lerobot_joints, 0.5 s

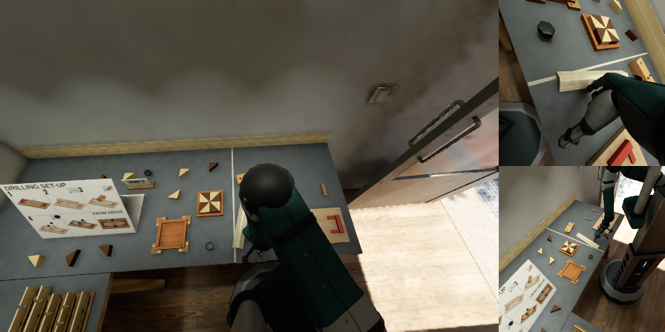R joints -85 63 128 -28 -1, 77 324 34, -2 -35 -94, 7 94 -35, 71, tips 15 -12 123, 15 105 123, 6 43 74. Torso joints 820. Base. Head 53 60. Camera -20 226 955, 30 40 -87, 79 -61 0
{"j1.pos": -84.5, "j2.pos": 63.1, "j3.pos": 127.7, "j4.pos": -27.6, "j5.pos": -1.1, "grip.pos": 74, "thumb_x.pos": 15.1, "thumb_y.pos": -12.1, "thumb_z.pos": 122.8, "index_x.pos": 15.4, "index_y.pos": 105.1, "index_z.pos": 123.4, "middle_x.pos": 6.3, "middle_y.pos": 43.5, "middle_z.pos": 74.2, "t1.pos": 820.3, "forward.pos": 0.0, "left.pos": 0.0, "turn_left.pos": 0.0, "pan.pos": 52.6, "tilt.pos": 60.2}

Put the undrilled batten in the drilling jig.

{"j1.pos": -89.5, "j2.pos": 62.8, "j3.pos": 122.8, "j4.pos": -22.4, "j5.pos": -0.7, "grip.pos": 74, "thumb_x.pos": 15.5, "thumb_y.pos": -11.9, "thumb_z.pos": 123.0, "index_x.pos": 15.6, "index_y.pos": 105.4, "index_z.pos": 123.3, "middle_x.pos": 6.3, "middle_y.pos": 43.4, "middle_z.pos": 74.4, "t1.pos": 820.3, "forward.pos": -0.1, "left.pos": 0.0, "turn_left.pos": 0.0, "pan.pos": 52.6, "tilt.pos": 60.2}
